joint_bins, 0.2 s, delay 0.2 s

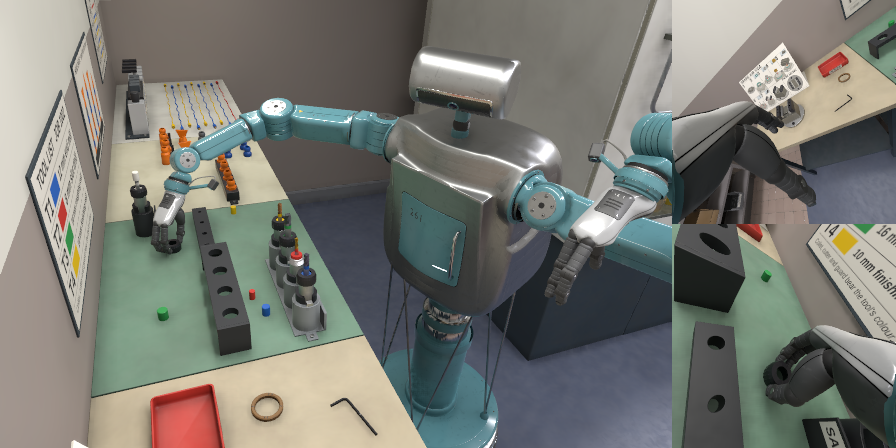R joints 104 61 -111 62 124 -44 -40, 611 -468 867, 0 0 -100, 90 44 0, 34, tips 15 23 124, 24 72 125, 7 73 125. L joints 36 90 34 120 102 -109 32, 339 411 1181, 0 0 -100, -100 0 0, 96, tips 15 12 123, 21 -106 124, 4 -106 125. Torso joints 235. Base. Camera 980 618 1604, -56 -65 -52, -77 63 4

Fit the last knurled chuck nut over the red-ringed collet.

135 130 130 134 124 120 129 51 128 128 127 128 128 128 128 128 128 128 128 128 128 128 128 128 255 128 128 128 128 128 128 128 128 128 128 128 128 128
